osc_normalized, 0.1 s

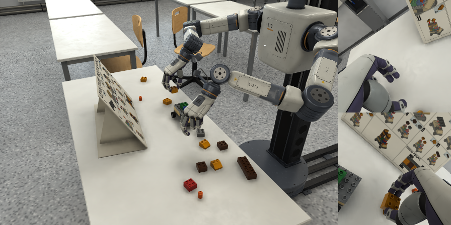R 601 -109 864, 0 0 -100, 100 -5 0, 25, tips 15 26 124, 24 66 126, 7 67 125, -10 40 60, -21 40 54. L 672 223 862, 1 -1 -100, -97 -23 -1, 43, tips 15 -18 124, 23 -76 126, 6 -76 125, -10 -41 65, -21 -39 59. Base. Camera 1066 959 1455, -32 -78 -53, -92 39 -2

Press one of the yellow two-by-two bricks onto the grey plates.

[0.002, 0.135, 0.017, 0.000, 0.001, 0.009, 0.77, 0.000, 0.000, 0.000, 0.000, 0.000, 0.000, 0.000, 0.000, 0.000, 0.000, 0.000, 0.000, 0.000, 0.000, 0.000, 0.065, 0.170, -0.021, -0.001, 0.003, 0.061, 0.10, 0.000, 0.000, 0.000, 0.000, 0.000, 0.000, 0.000, 0.000, 0.000, 0.000, 0.000, 0.000, 0.000, 0.000, 0.000, 0.000, 0.000, 0.000]
